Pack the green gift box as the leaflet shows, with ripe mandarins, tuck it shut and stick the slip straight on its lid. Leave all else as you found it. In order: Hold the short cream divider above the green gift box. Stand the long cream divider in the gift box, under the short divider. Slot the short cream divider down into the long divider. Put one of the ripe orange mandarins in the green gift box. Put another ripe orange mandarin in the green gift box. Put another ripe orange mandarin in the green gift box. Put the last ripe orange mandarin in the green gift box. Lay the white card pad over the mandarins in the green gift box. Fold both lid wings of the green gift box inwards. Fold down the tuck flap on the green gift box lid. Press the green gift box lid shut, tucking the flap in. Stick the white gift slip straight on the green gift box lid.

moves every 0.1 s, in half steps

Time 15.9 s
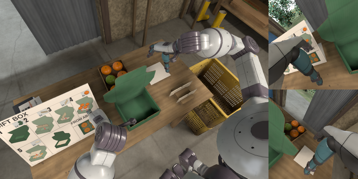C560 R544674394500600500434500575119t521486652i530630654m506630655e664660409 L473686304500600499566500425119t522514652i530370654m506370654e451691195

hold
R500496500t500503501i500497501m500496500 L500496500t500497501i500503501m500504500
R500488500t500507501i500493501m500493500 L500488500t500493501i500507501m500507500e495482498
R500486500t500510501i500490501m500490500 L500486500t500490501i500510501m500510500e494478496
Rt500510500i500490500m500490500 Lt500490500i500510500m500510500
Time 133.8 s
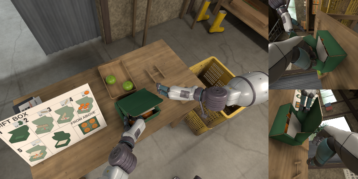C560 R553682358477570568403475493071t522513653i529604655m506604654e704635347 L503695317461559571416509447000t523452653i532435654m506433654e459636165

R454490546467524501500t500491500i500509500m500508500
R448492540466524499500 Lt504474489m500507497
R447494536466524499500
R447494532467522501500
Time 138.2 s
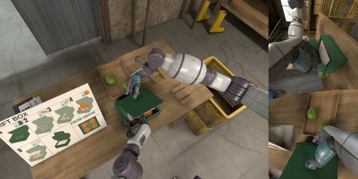C560 R507701357474554420465572559085t522506653i530611655m506610654e639664345 L508687308461559571418512444019t521463653i530423655m506424654e459634157

L552456462514482479500t500498500m500499500e527536452
Rt497499500 L555460472516478474500
L550458483518474473500t500497500i500502500m500501500
Rt498500500 L546462490517474471500t500495500i500505500m500504500
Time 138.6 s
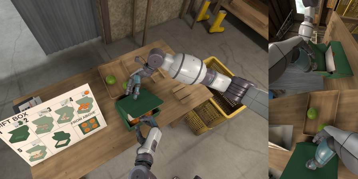C560 R507702357474554420465572560086t521505653i530611655m506610654e639664345 L519679303460559571431532435016t522460653i530424655m506424654e466644149

L540464495518474473500i500505500m500504500
L536466500518474473500t500495500i500506500m500504500
L532470502516474474500t500496500i500506500m500505500e562586498
L527470504516474474500t500496500i500506500e565584505
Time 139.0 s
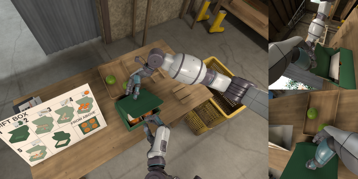C560 R507702357474554420465572560086t521505653i530611655m506610654e639664345 L525672303459559570451551429003t522454653i530432655m506430654e477661147

L526472507516474474500t500496500i500505500m500505500e570586509
L524476508516472474500t500496500m500505500e577588515
L522478509515472472500t500499500i500502499m501500500e582588521
L520478512515472472500t500493498i499506498m500502499
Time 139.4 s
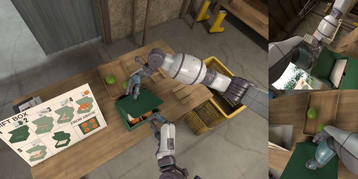C560 R507702357474554420465572560086t521505653i530611655m506610654e639664345 L530667304458560568476565428000t522451653i530435655m506433654e491677150

Rt498501500 L518482513513474473500t501483494i499512495m500505498
L516482514511474474500t502481493i499513495m500506498
L513484516510472472500t502490496i500508496m500501499
Rt499501499 L511486517510472472500t501498499i500502499m500498501
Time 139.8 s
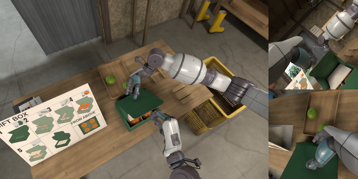C560 R506702357474554420465572560085t521505653i530611655m506610654e639664345 L532663307458563565503573431000t521448652i530436654m506437653e509692156

L509490518509472473500t501500499i501501499m500497501e594558548
L506494517506474472500
Rt499501500 L503496519506476472500
L501502515502480477500t500499500
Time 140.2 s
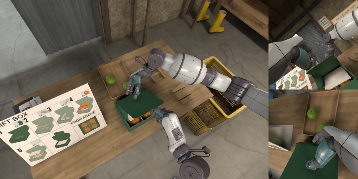C560 R507702357474554420465572560086t521505653i530611655m506610654e639664345 L533662310460568561529573438000t521450652i531435654m506434654e526702166

L499502512500486482500
Rt499501501 L498500505500492491500
Li499502500
Lt501498500
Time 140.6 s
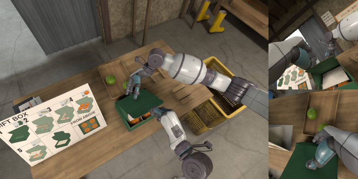C560 R507702357474554420465572560085t521505653i530611655m506610654e639664345 L533663311461571559536571439000t521450652i530435655m506434654e533705170

Rt499501500
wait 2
Lt501497499i500503499
L498498501
hold
Rt500501500
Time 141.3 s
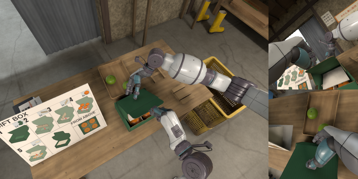C560 R507702357474554420465572559085t521505653i530611655m506610654e639664345 L533662311461571559536571439000t521450653i530435655m506434654e533705170

hold
hold
L497508504
R499500498503502501500 L496518509t501498499
L492530515
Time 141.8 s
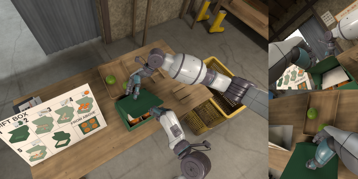C560 R507701357474554420465572560085t521506653i530611655m506610654e639664345 L532665312461571559536571439000t521450652i530435655m506434654e533705170

R499502498504502503500 L491534518500502500500i500502499e492496493
L491530513t501498500
L493526508
Rt499501500 L500522500
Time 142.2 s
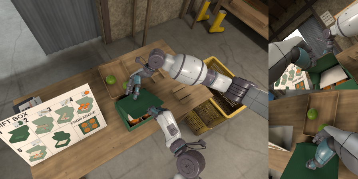C560 R506701356473554421465571561085t522506653i530611655m506610654e640664344 L531669314461570560535571439000t521451653i530437654m506435653e532704168

L503528496501500502500
L503530496
L501532497503500501500
Rt500499500 L499534498
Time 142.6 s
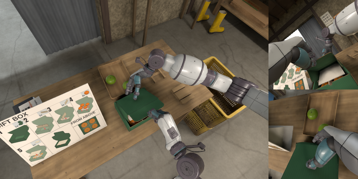C560 R506702357472555421465570561085t521506653i530611655m506612654e640664344 L533674313461569561534572440000t521451653i530437654m506435653e535705164

L499538498503500501500e507498474
L497540499m500499501e508498476
R499504498 L496546502502498504500e512498476
R499504498500500500500m499497501 L495550507502498504500t501498499e516500478
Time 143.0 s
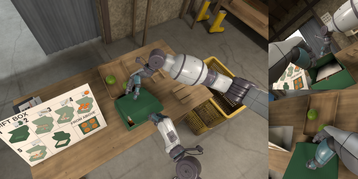C560 R506701357472555422464570562087t521506653i530611655m507614654e640664344 L533680312460567562533574442000t520451653i530438653m506437653e537704158

R501506497m498495501 L494556510504500503500i500500501e515500481
R500506496500500500500 L489558514504500503500i500499501
R502506495500500500500m498494500 L487554518504500503500i500502500
R502502495500500500500m498494500 L487548522504500503500
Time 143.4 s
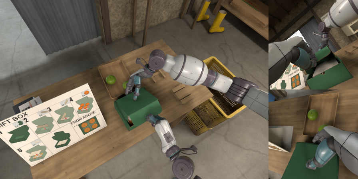C560 R506702357472557423463568563086t521505653i530611655m506613655e641665344 L531691314459565564532576444000t521452653i530437655m506436653e540705155

R502504495503500501500 L487546522505500502500t501494498i500503499m500498501
R502504495505500502500m499494500 L486544525t501493498e507504510
R503506492506500504500m500494500 L486542525503500501500t501492498i499502498m500501499
R504506491507500505500t500501500i500501500m500497500 L489534519t502492498i499504498
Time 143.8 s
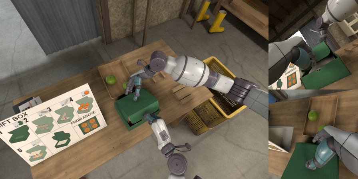C560 R507702356471559425462565566086t522504653i530611655m505610655e643665344 L529699319458563566531578446000t520449652i530437654m506435653e542705156

R503508489510500506500t499505500i500499500m501498499 L494528510t502492498i499505498
Rt499507500i500497500 L497516504t502491498i499506498m500501500
Rt497508500 Lt502490497i499507497
Rt497508500i500497500m500499500 Li500508497
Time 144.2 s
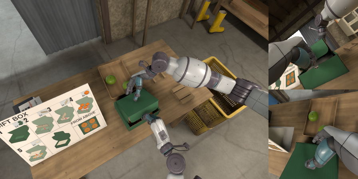C560 R507702356470560426460562567083t525506653i529608655m506610654e645666344 L529701319458563566531578446000t520448652i529436654m506435653e543706156

Rt497506500i500499500 Lt502497499i500503499m500499500
Rt497505500 Lt502500500i500501500
R497510495502500499500t496504500 L504498494t501500499
R496508497499500498500t496503500i500501500 L511494481t501499499
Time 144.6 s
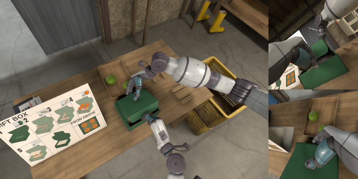C560 R507702356470560426461563567082t525506653i529608655m506609654e645666344 L529701319458563566531578445000t520450652i530436655m506435653e543706156

R496506500496502497500 L519490468i501500499
R496504502495502496500 L523488461e507492465
R496500505493502495500t497503500 L521490462498500501500
R495498507493500495500 L518490466
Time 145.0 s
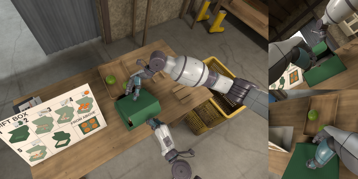C560 R506702356471557423463567564081t522508653i529608655m506609654e642665344 L533699311458563565531578445000t520450652i531435654m506435653e545704149

R496500506494500496500t499498500i500502499m500501500 L516494474494506505500i499502500
Rt500497500 L510494484485512510500
Ri500502500 L504498494481514512500
hold
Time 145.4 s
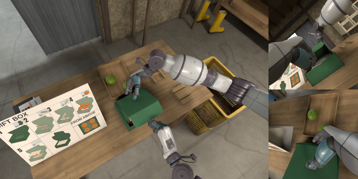C560 R506702357472556422464569563085t521506653i530611654m506610654e641665344 L535698308458566562522574436000t520450652i530436655m506435653e538702147

L500504500496504502500
hold
hold
L502498499490508507500
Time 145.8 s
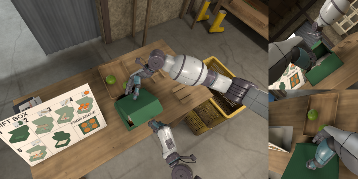C560 R506702357472556422464569563085t521505653i530611655m506610654e641665344 L535698308459566562521574436000t520450652i530436655m506435653e537701146

R500500500 L502496499480518514500
R500498500 L499496498476524519500t501498500
R500500500 L499498498475526517500
L499498498475526517500t502497500i500503499
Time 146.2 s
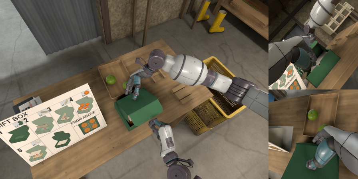C560 R506702357472556422464569563085t521505653i530611655m506610654e641665344 L535698308460571558501564423000t520450652i530436655m506435653e520696149

L500496500476526519500
L500500500476528519500
L500498500478528518500t501498499i500502499
L500498500480530519500e404438531
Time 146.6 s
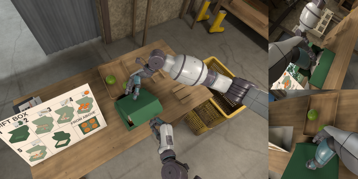C560 R506702357472556422464569563085t521505653i530611655m506610654e641665344 L536697307460574554478549416000t520450653i530436655m506435653e501686154

L502498499480530519500
L499498498480530519500
L501496497480530519500
L500496496482532518500
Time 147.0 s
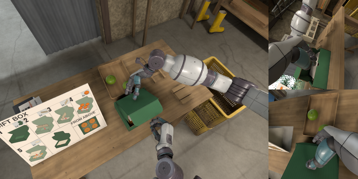C560 R506702357472556422464569563085t521505653i530611655m506610654e641665344 L536697307460575553455534417000t520450652i530436654m506435653e485674160

L500496496482532518500
L499496494484532517500
L501494493484534517500
L499494489484534517500
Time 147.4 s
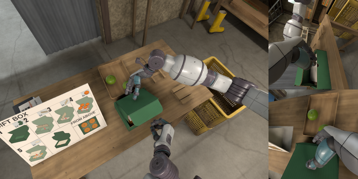C560 R506702357472556422464569563085t521505653i530611655m506610654e641665344 L536696305462575554434518427000t520450652i530436654m506435653e473661166

L497492490486534516500
L498490487485534514500
L497488486487532514500
L498490487490526512500
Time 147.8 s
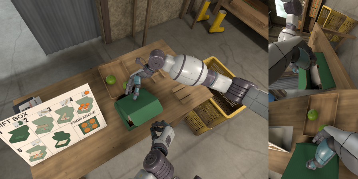C560 R506702357472556422464569563085t521505653i530611655m506610654e641665344 L535695302465576555418504443000t520450652i530436654m506435653e463646170

L499494489493520508500
L501496493496512505500
L499496498
hold
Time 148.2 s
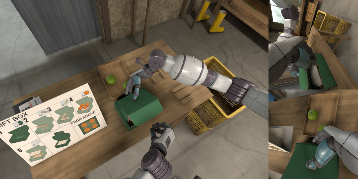C560 R506702357472556422464569563085t521505653i530611655m506610654e641665344 L535694301467576556414500449000t520450652i530436654m506435653e460640172

hold
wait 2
L503502501
hold
hold
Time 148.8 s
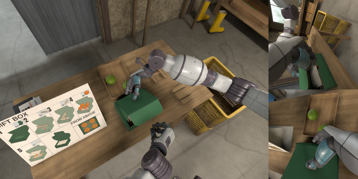C560 R506702357472556422464569563085t521505653i530611655m506610654e641665344 L536694301467576556414500449000t520450652i530436654m506435653e460641172

hold
Lt501499500i500501500
Lt501506502i500492503m500503497
Lt501522504i499474505m501513482
Lt500541504i495454502m502516460
Lt501546500i493450496m502507451
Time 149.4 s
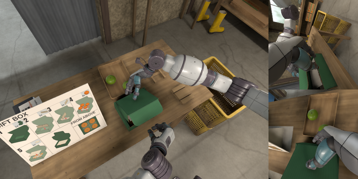C560 R506702357472556422464569563085t521505653i530611655m506610654e641665344 L536694301467576556414500449024t521472657i529407660m507449631e460641172

Lt501538496i494469495m501497462
Lt501525495i496481495
hold
hold
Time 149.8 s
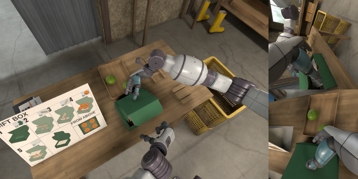C560 R506702357472556422464569563085t521505653i530611655m506610654e641665344 L536694301467576556414500449081t522512653i522374654m508446593e460641172

hold
R499502498501498502500 L494486505497500499500t499500500i499501500
R499504498504498503500 L489474510496500497500t499496501i499505501
R499504498 L486464516496500497500t499492501i499507501
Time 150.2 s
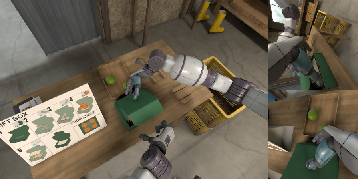C560 R506702357472557422463568563085t522505653i530611655m506610654e641665344 L534692302467577555414500449081t521512652i522377655m508446593e459639173

L484464517496500497500t500490501i500507500
L484462522496500497500t500490500i500506498
L483464524495500498500t500490500i500505498
Rt499501500 L485472528494500496500t500490500i500505499
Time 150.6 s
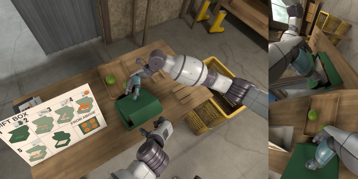C560 R506702357472557423463568563086t522504653i530611655m506610654e641665344 L532685306469579553414500449061t521499653i522388655m508446593e456633177

L484478531t500490500i500507500e490472532
L483490533495500496500t500489500i500509500e493478530
Rt498502501 L482500531494500496500t500489500i500510500e497484529
L485512523493500495500t500490500i500511500e500492522
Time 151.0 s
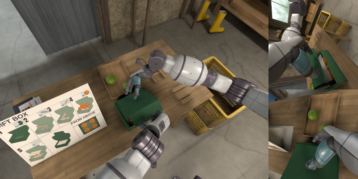C560 R506702357472557423463568563086t522505653i530611655m506610654e641665344 L528682312471582549414500449043t521486653i522398654m508446593e455628183

L493522513494500496500t500491500i500511500e499498516
L496526505494500496500t500491500i500511500e501504511
Rt499502500 L497522504494498496500t500491500i501510500e502504508
L496520505493498495500t500491500i501511500
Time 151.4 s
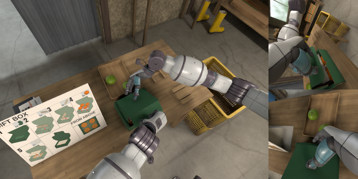C560 R506703356472557423463568563085t521506654i530611655m506610654e641665344 L527687314473585545414500449025t521475653i522412655m508446592e455628186

Rt500500499 L497524508491500496500t500490500i501511500
L495526512491500496500t501489500i501505500
Rt501499500 L492522515493500495500t501491500i501504500
L490522516493500495500t500496500i500503500
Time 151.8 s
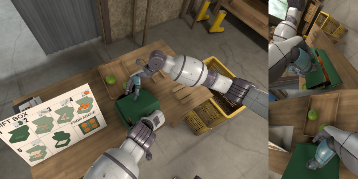C560 R506703356472557423463568564085t521506653i530611655m506610654e641665344 L526691316475588540414500448009t522463654i524421655m508446592e455628189

L490522516494500496500t500497499i500503499
L489520517494500496500t501489497i502511497m500500498
L488518520494500496500t502482495i503517495m500501496
L487514522493502495500t501482494i502516494m500500496
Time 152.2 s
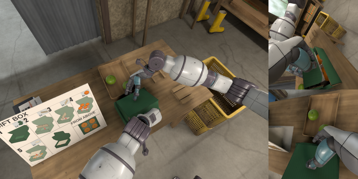C560 R506703356472557423463567564085t521505654i530611655m506610654e641665344 L524695319478590536414500448000t524452651i526433652m508446590e456628192

L489514522493500495500t500489496i501509497m500500496
L489516519t497510503i498489504m500500503
L493520513497500499500m500500503
L495524507t498510503
